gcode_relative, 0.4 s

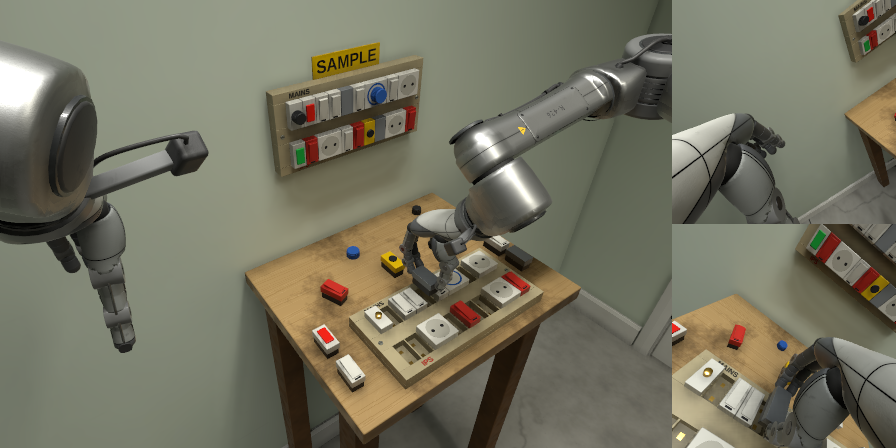R 526 -71 80, 0 0 -100, 100 0 0, 40, tips 14 21 134, 26 77 136, 6 77 135, -11 47 60. L 502 364 315, 0 0 -100, -100 0 0, 104, tips 9 10 133, 25 -112 135, 6 -113 135, -11 -113 131. Base. Camera 140 355 605, 67 -43 -60, -56 -83 -2

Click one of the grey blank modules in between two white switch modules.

T1 G91 G1 X-0.2 Y-0.9 Z-32.0 A0.9 B-0.1 C-0.5 S25.2
T2 G91 G1 X0.2 Y-0.4 Z0.1
